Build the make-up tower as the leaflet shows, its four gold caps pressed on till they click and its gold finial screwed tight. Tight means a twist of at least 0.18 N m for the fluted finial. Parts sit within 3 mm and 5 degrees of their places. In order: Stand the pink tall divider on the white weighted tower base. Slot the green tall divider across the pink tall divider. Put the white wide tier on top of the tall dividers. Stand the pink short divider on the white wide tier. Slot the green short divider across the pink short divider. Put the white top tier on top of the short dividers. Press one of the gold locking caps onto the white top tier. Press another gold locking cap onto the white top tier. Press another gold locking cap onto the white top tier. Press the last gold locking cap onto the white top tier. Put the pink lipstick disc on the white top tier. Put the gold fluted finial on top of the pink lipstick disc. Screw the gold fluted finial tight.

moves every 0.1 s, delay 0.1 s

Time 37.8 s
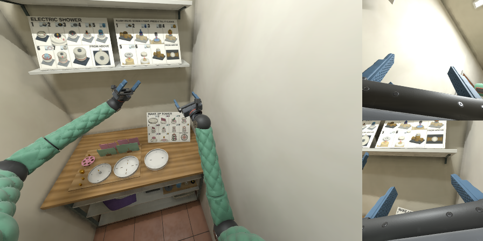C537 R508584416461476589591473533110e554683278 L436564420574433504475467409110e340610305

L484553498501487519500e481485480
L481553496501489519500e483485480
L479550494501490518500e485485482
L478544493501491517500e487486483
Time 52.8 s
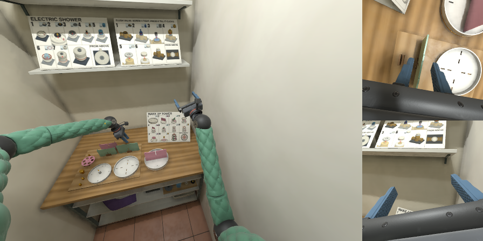C537 R508583416461476589591474533110e554683278 L393690430534594507520500402036e338587314

L484518493
L483521493
L488522495
L496519498
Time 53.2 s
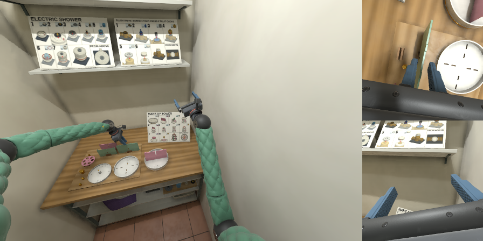C537 R508583416461476589591473533110e555683278 L386699427534594506520499402023e339591313

L501515498
L501511498
L501504499
hold
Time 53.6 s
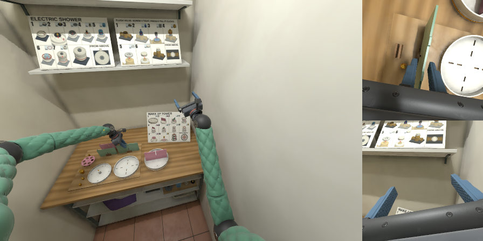C537 R509583416461476589591474533110e555683278 L385705427534594506520500402023e340593314

hold
L500498498500500500477
hold
hold
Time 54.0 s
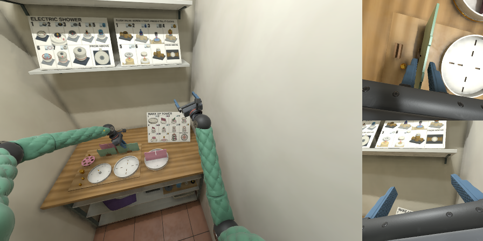C537 R509583416461476589591473533110e555683278 L385706427534594506520499402006e340594314

hold
hold
L501498498500500500500
hold
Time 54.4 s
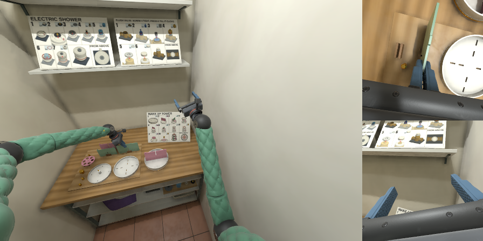C537 R509583416461476589591474533110e555683278 L385706427534594507520500402004e340594314

hold
hold
L501489498
L502478498
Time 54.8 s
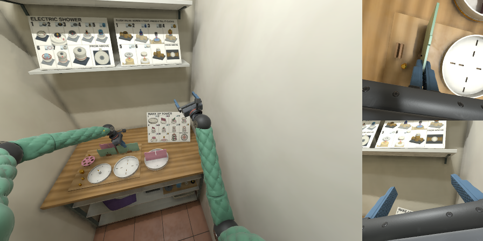C537 R509583416461476589591473533110e555683278 L385706427534594507520500402004e340594314

L501463498
L502453498
L505447498500497500500e494480498
L511449497500494500500
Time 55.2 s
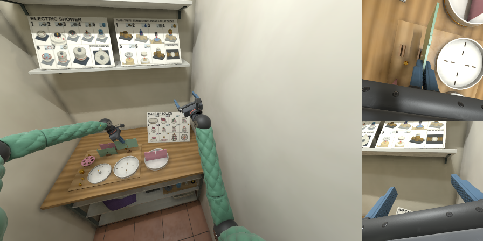C537 R509583416461476589591473533110e555683278 L386690427534594507521500402004e336587310

L518461495500489500500
L526476492500485500500
L529487491500482500500
L529491491500482500500
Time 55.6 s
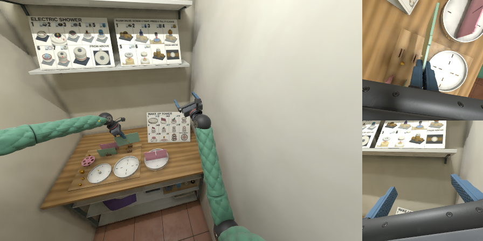C537 R509583416461476589591473533110e555683278 L395676424531594515542500409004e331579307

L530494490500482500500
L530495489500482500500
L529495490500482499500e505499508
L528495490500482499500
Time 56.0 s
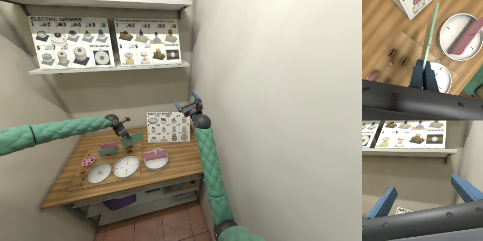C537 R509583416461476589591473533110e555683278 L406675421526594521562500422004e331578306

L528495490500482500500
L529496490500483500500
L529495490500483500500
L529495489500482500500
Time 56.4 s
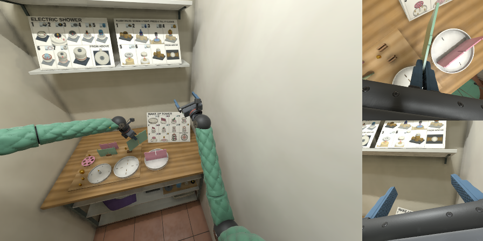C537 R508584416461476589591474533110e555683278 L418673417521594528581500441004e332577308

L528495489500482500500
L529495489500482500500e513505517
L529495490500482500500e515506519
L528495490500482501500e515506519
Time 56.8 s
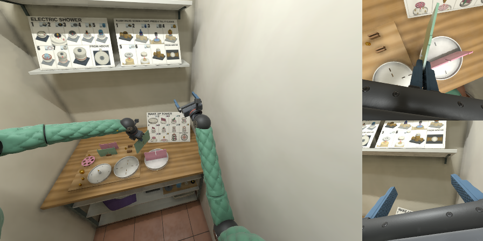C537 R508583416461476589591473533110e554683278 L430672413512594532594500465004e335579312

L528496489500482500500
L529495489500481500500
L529495488500482500500
L529496489500482500500
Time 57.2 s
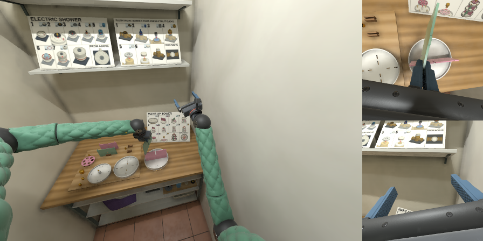C537 R508583416461476589591474533110e554683278 L443670408502594534600500496004e342582321

L529496489500482500500
L527499489500483501500e523509522
L518509492500488501500
L510516495500494500500
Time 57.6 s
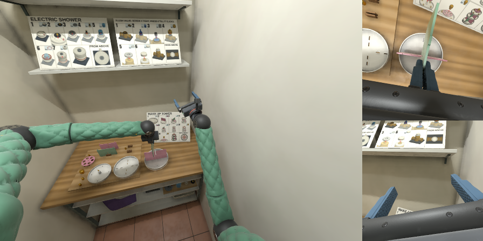C537 R508583416461476589591474533110e554683278 L453671404494594534598500518004e348585326

L503512497
L501502498501500500500
hold
hold
